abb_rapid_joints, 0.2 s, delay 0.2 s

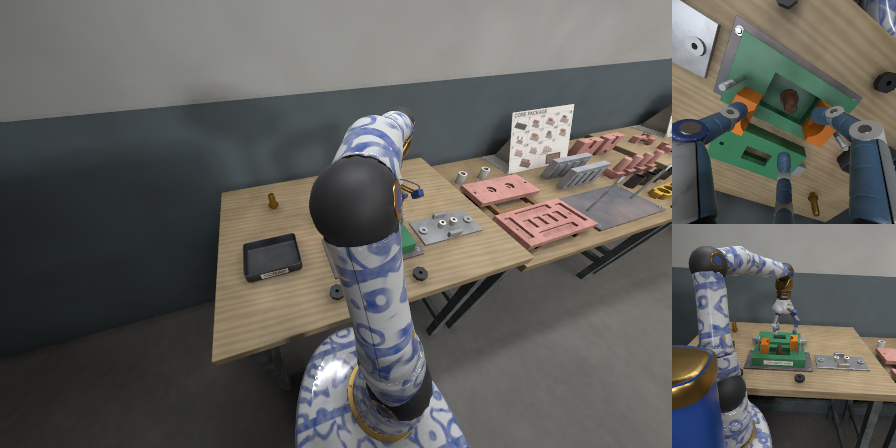R joints -38 21 -74 98 21 77 -130, 439 -144 157, 1 0 -100, 1 100 0, 77, tips 0 -54 147, 37 22 147, -37 21 147. Torso joints 429. Base. Head -18 46. Camera 17 127 605, 66 -21 -72, -31 -95 0
MoveAbsJ [-38.2,20.7,-74.2,98.4,20.8,76.5,-129.6], vmax, fine, tool0;
g_MoveTo 76.8;
Set_thumb [0.0,-54.2,146.9];
Set_index [36.8,21.5,146.6];
Set_middle [-36.7,21.1,146.7];
Set_torso [428.7];
Set_base [0.0,0.0,0.0];
Set_head [-17.8,45.7];

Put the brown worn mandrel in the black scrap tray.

MoveAbsJ [-41.2,19.4,-75.0,100.5,19.6,75.5,-127.8], vmax, fine, tool0;
g_MoveTo 49.4;
Set_thumb [0.0,-35.6,146.9];
Set_index [26.8,15.5,146.5];
Set_middle [-25.7,15.1,146.7];
Set_base [0.1,0.0,0.0];
